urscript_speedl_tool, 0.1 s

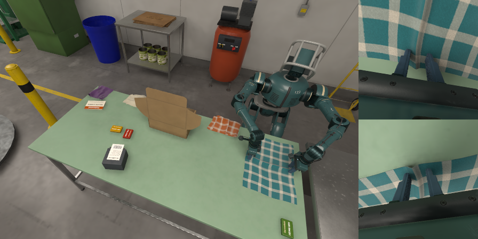R 493 1023 621, 9 100 -3, 36 0 93, 31. L 729 1023 529, -13 99 5, 37 0 93, 31. Base. Camera 1857, 2 74 68, 100 -2 0

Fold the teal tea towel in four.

speedl(in_tool([0.000, 0.000, 0.000, 0.00, 0.00, 0.00]), a=5) # right
rq_move(183) # right
speedl(in_tool([0.000, 0.000, -0.005, 0.00, 0.00, 0.00]), a=5) # left
rq_move(184) # left
set_base([0.000, 0.000, 0.00])
